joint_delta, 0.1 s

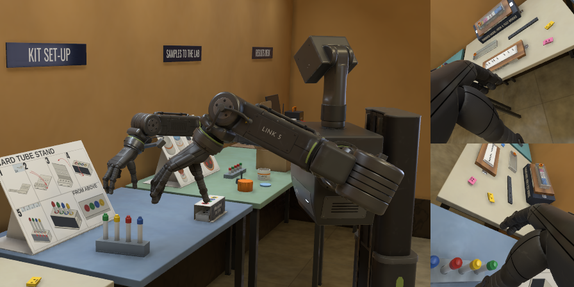R joints 93 49 -86 87 93 -59 -3, 608 -190 193, 1 1 -100, 76 65 1, 78, tips 13 -6 104, 20 84 105, 5 84 105, -9 34 55, -18 33 50. L joints 133 80 -107 116 91 -78 28, 461 338 302, -1 0 -100, -99 15 1, 81, tips 12 10 103, 18 -89 104, 3 -90 105, -10 -90 102, -24 -88 86. Torso joints 665. Base. Camera 513 1496 605, -10 -98 -16, -99 10 2

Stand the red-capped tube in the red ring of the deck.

R464513482542451540551478t500513500i500488500m500488500r500500500l500500500 Lt500500500i500501501m500500500r500501500l500500500
